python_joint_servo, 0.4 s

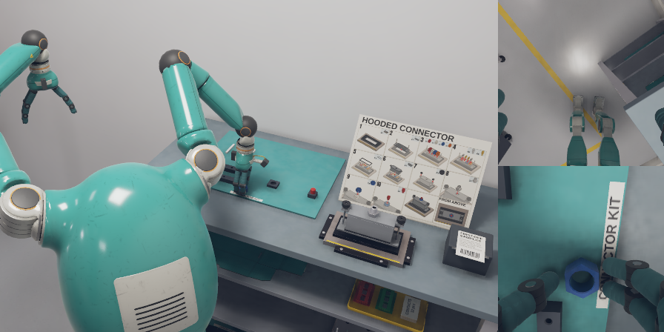R joints 147 31 129 137 77 45 -76, 241 -451 27, 0 1 -100, -71 70 0, 38, tips 0 -28 146, 12 27 147, -12 27 147. L joints 129 45 -75 64 -71 108 -40, 552 98 274, 0 0 -100, 0 -100 0, 126, tips 0 75 145, 12 -74 147, -12 -74 147. Torso joints 435. Base. Camera -999 208 1031, 73 -40 -55, -46 -89 4
right.servo_j([2.562, 0.535, 2.244, 2.389, 1.346, 0.787, -1.318])
right.gripper.move(0.038)
right.move_thumb(0.000, -0.028, 0.146)
right.move_index(0.012, 0.027, 0.147)
right.move_middle(-0.012, 0.027, 0.147)
left.servo_j([2.252, 0.790, -1.309, 1.114, -1.246, 1.880, -0.692])
left.gripper.move(0.126)
left.move_thumb(0.000, 0.075, 0.145)
left.move_index(0.012, -0.074, 0.147)
left.move_middle(-0.012, -0.074, 0.147)
torso.move(0.435)
base.move(0.000, 0.000, 0.000)

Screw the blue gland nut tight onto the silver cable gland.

right.gripper.move(0.023)
right.move_thumb(0.000, -0.020, 0.146)
right.move_index(0.012, 0.019, 0.147)
right.move_middle(-0.012, 0.019, 0.147)
